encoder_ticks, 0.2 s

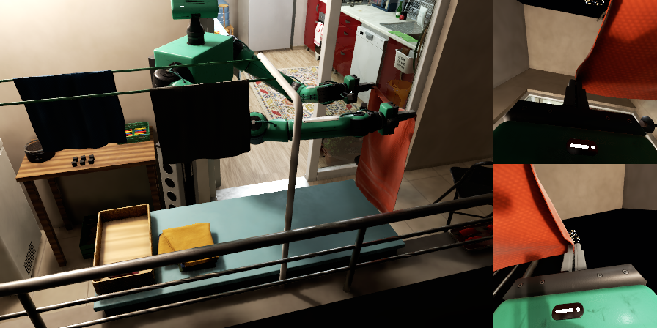R joints 76 2 -54 35 -46 17 10, 961 36 1382, 74 67 8, -6 -5 100, 2. L joints 57 18 -49 91 -41 -93 -26, 775 243 1376, 73 68 7, 5 6 -100, 2. Torso joints 856. Base. Camera 988 -1320 2013, -38 72 -58, 89 46 1
2917,2072,1438,2443,1521,2242,2165,2,2693,2258,1491,3086,1582,987,1750,2,856,0,0,2048

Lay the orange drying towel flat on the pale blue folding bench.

2917,2075,1428,2444,1520,2241,2178,0,2689,2256,1495,3086,1588,984,1750,0,856,0,0,2048
